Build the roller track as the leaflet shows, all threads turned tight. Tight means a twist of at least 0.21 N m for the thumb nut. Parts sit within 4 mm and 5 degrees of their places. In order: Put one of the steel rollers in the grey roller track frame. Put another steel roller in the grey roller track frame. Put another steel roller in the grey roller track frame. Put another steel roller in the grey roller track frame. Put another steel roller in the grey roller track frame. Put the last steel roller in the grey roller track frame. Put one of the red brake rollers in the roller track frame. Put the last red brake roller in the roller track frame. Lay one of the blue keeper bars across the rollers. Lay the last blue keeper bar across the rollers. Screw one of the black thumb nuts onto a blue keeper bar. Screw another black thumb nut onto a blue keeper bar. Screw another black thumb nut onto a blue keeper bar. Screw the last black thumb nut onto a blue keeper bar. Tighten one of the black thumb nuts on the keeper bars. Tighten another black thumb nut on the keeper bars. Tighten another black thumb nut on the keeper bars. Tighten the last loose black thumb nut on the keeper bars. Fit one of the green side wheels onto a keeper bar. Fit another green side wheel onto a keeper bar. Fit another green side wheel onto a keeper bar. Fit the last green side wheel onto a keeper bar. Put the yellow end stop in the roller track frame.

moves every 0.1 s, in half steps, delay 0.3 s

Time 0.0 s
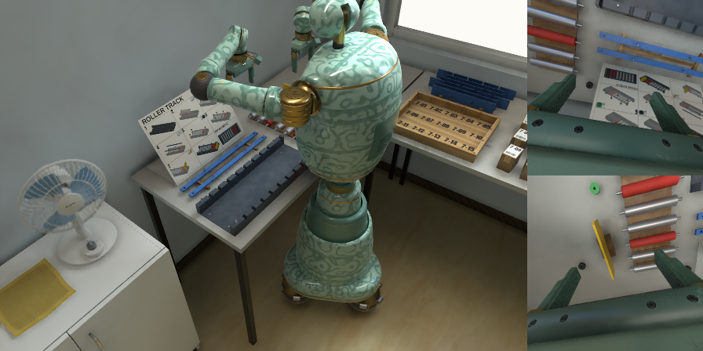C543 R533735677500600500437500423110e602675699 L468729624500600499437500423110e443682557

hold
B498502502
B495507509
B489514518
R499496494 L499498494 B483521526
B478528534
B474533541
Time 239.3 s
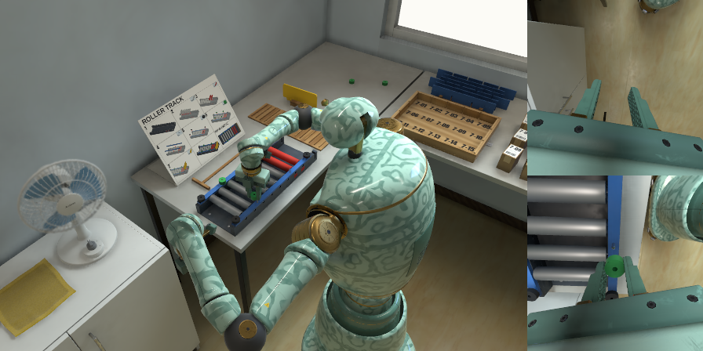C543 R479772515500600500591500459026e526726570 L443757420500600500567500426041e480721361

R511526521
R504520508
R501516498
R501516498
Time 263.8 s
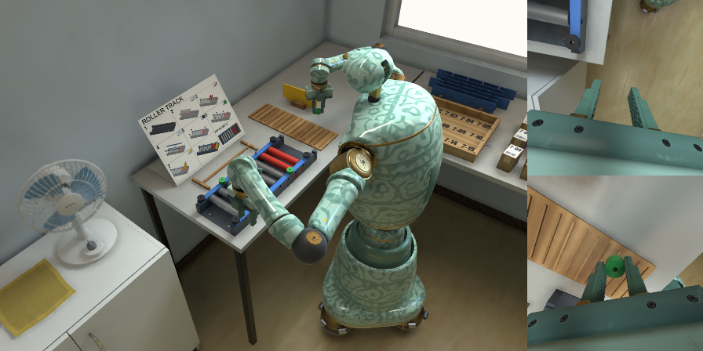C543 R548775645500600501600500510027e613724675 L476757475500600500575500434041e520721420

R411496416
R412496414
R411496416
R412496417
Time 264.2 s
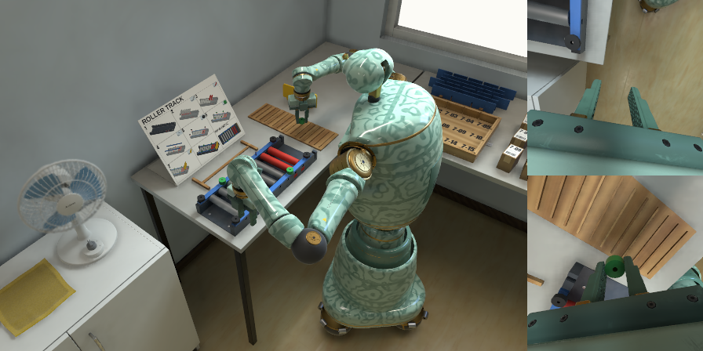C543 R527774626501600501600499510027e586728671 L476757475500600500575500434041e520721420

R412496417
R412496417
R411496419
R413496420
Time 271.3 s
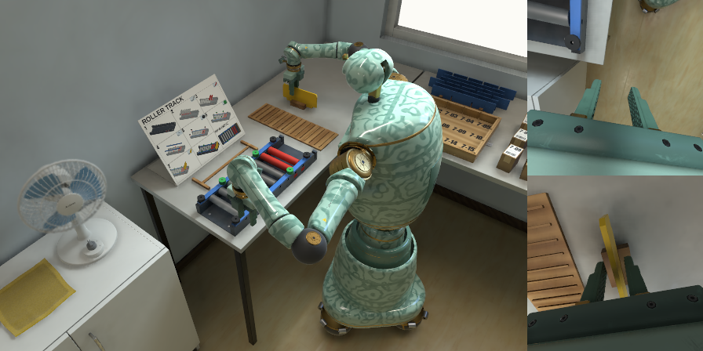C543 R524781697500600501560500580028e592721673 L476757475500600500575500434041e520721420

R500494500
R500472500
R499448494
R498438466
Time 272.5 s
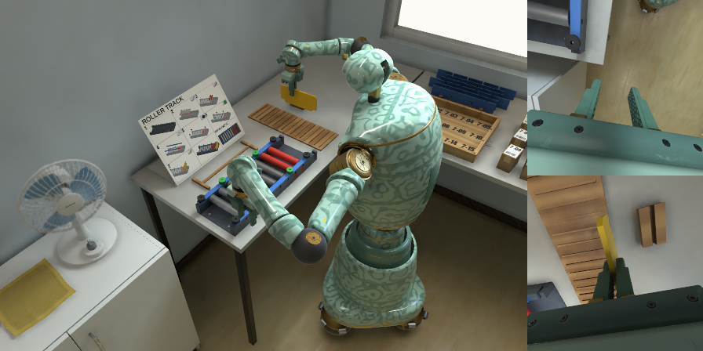C543 R521768669499600501560500580006e594715674 L476757475500600500575500434041e520721420

R489494377
R491494377497502500500
R490496379
R491496384498502499500
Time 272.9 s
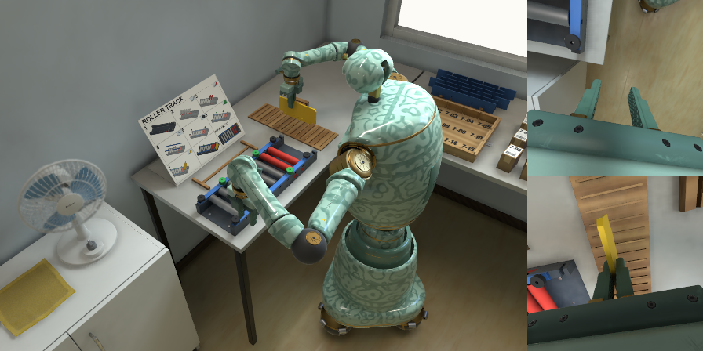C543 R519767644499600501562500579006e587716672 L476757475500600500575500434041e520721420

R492496393
R493496411
R495496435
R498498466
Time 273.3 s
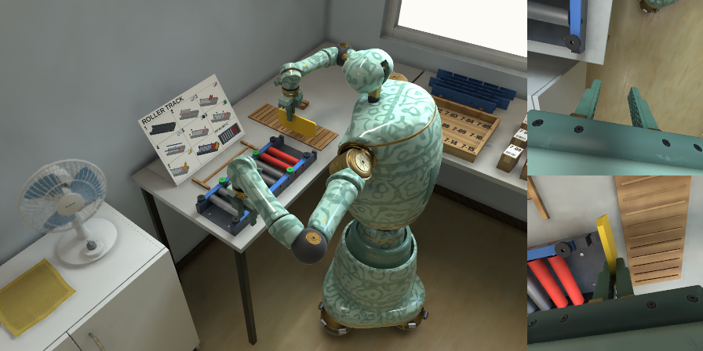C543 R517766619500600501563500578006e574717666 L476757475500600500575500434041e520721420

hold
hold
hold
R501514498500502500500
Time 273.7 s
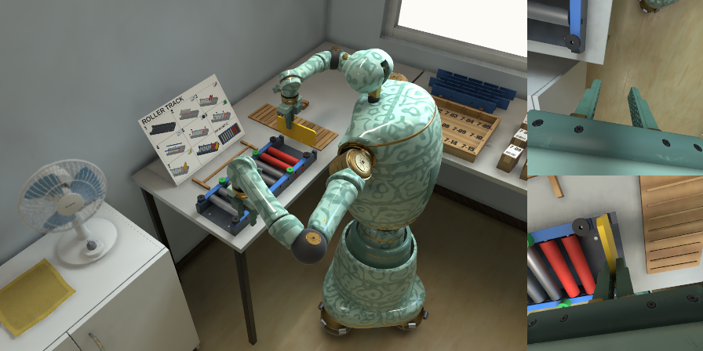C543 R516766608500600500563500578006e565718660 L476757475500600500575500434041e520721420

R502528497
R502530497498502499500
R501526498
R500522500
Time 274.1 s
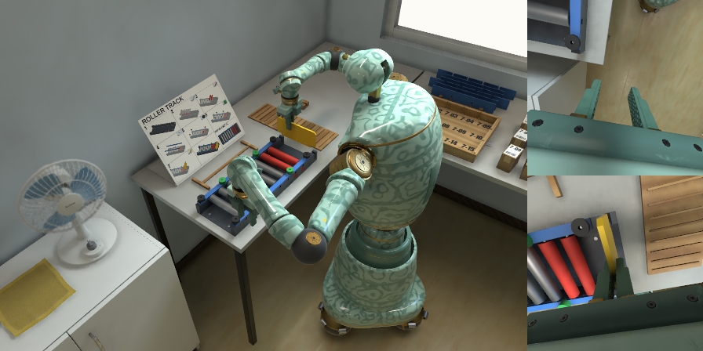C543 R516768608500600500563500577006e565719660 L476757474500600500575500434041e520721420

R500522500
R500522500
R503524500
R503526500
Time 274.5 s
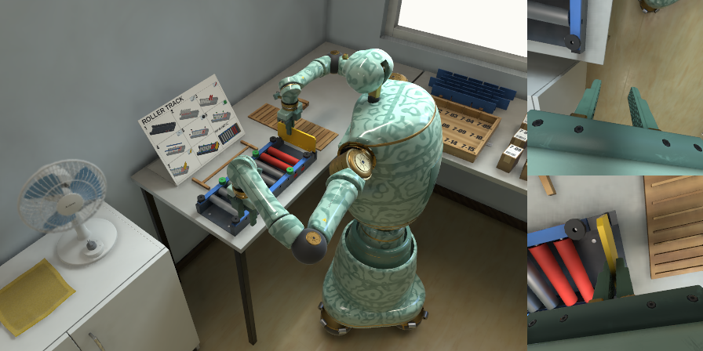C543 R516774608501600500564500577006e565723660 L476757475500600500575500434041e520721420

R501526498
R500516500
R500510500
hold
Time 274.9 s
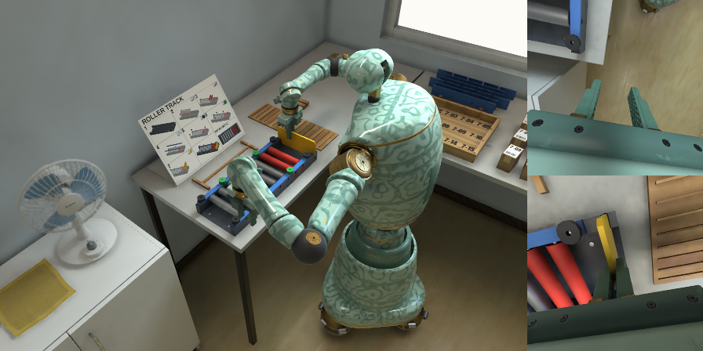C543 R516779608500600500564500577006e565726660 L476757475500600500575500434041e520721420

hold
hold
R501498498500500500540
R501500498500500500540
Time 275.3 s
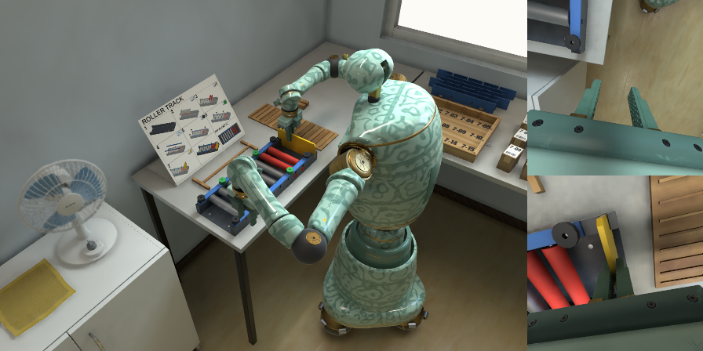C543 R516782608501600500564500577006e565728660 L476757475500600500575500434041e520721420

R502500501500500500540
R502500501500500500515
hold
R501498498
R501486498
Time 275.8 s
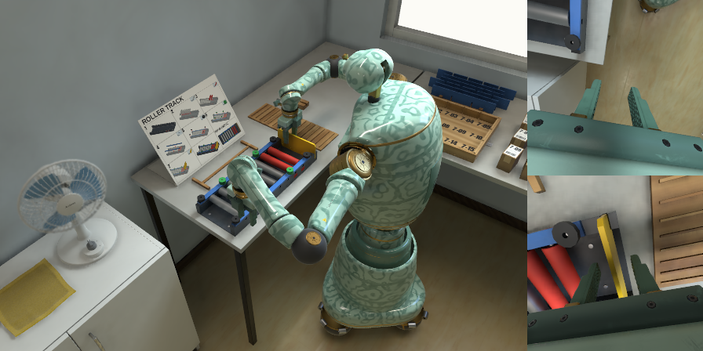C543 R516782608500600500564500577046e565728660 L476757475500600500575500434041e520721420

R500464500
R505438506
R515418514
R530416530
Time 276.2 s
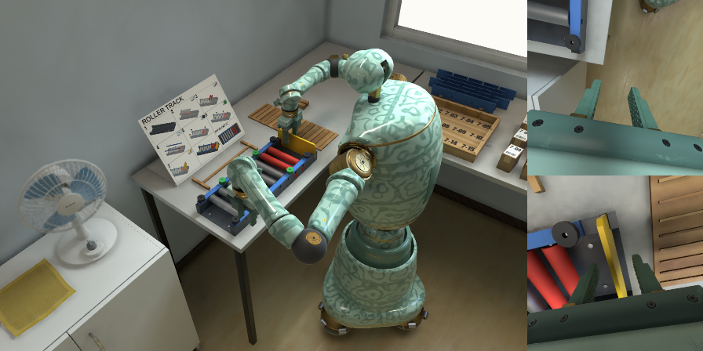C543 R516781607500600500564500577050e565727660 L476757475500600500575500434041e520721420

R546430551
R560444566
R567450574500500500500
R568456573
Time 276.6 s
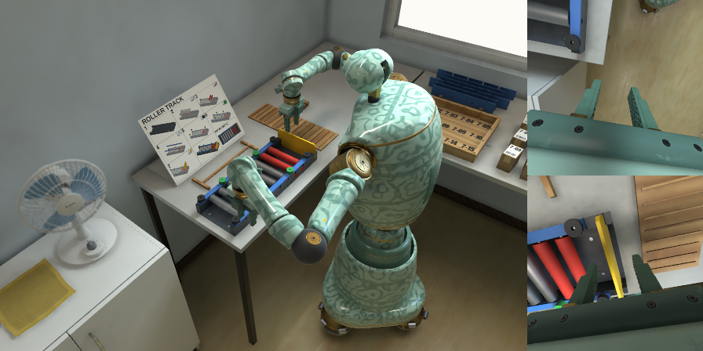C543 R519766611500600500564500577050e568718663 L476757474500600500575500434041e520721420

R564462567
R554468557
R541474545501500498500
R525484527
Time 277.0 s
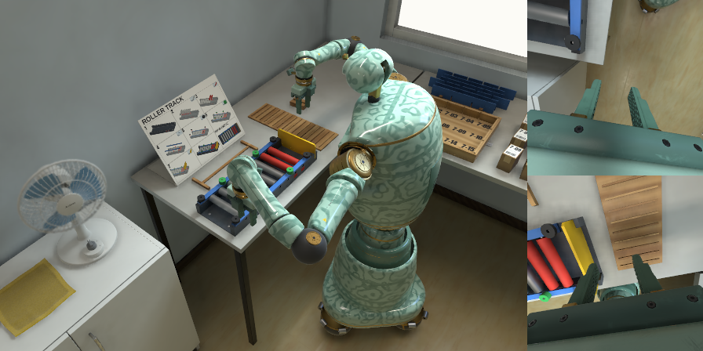C543 R530756623499600499564501577050e587712671 L476757475500600500575500434041e520721420

R511494511
hold
hold
hold
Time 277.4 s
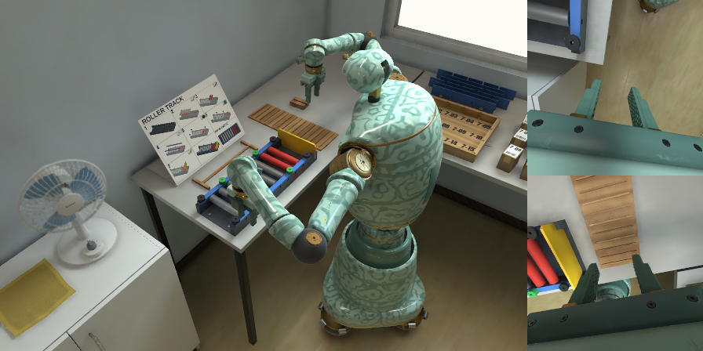C543 R541749635500600500563501577050e600709674 L476757475500600500575500434041e520721420

hold
hold
hold
hold
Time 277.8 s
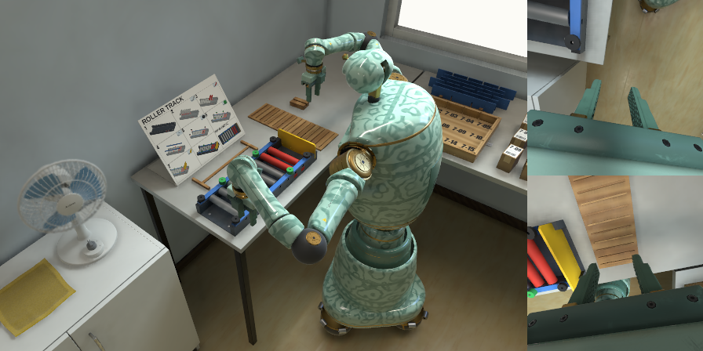C543 R541749635500600500564500577050e600709674 L476757475500600500575500434041e520721420

hold
hold
hold
hold
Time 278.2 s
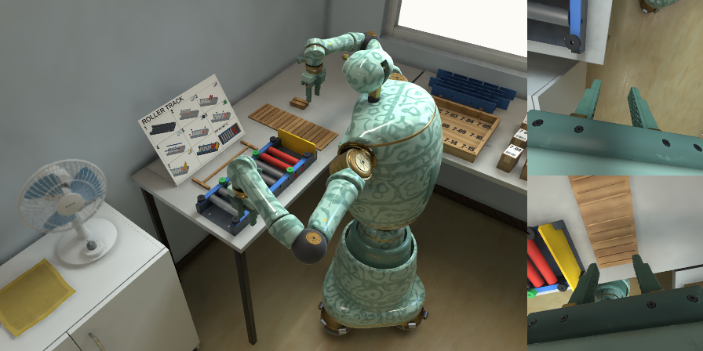C543 R541749635500600500564500577050e600709674 L476757475500600500575500434041e520721420

done
